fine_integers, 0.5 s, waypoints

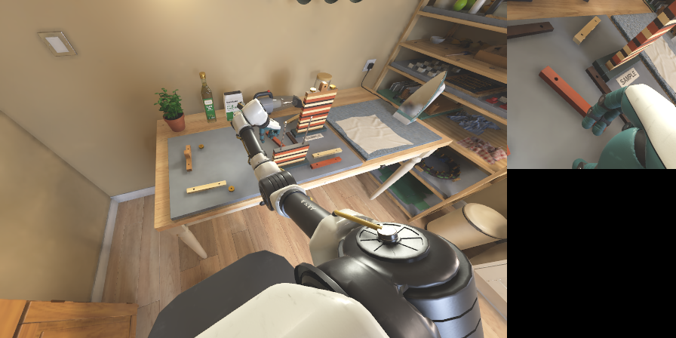R 604 -410 122, 0 1 -100, 27 -96 -1, 35, tips 15 22 124, 24 72 125, 6 72 125, -10 41 66, -21 39 60. Base. Head -29 49. Camera 81 -41 666, 55 -31 -78, -48 -88 2
60438,-41047,12173,-31043,-4199,-21,3504,1487,2181,12415,2394,7170,12517,644,7201,12495,-974,4069,6639,-2145,3863,5984,0,0,0,-4980,8496

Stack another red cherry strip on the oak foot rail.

60284,-41018,7552,-31394,-1392,-4,3470,1503,2215,12417,2392,7225,12516,642,7204,12491,-978,4072,6587,-2106,3911,5945,-13,3,-2,-4977,8495
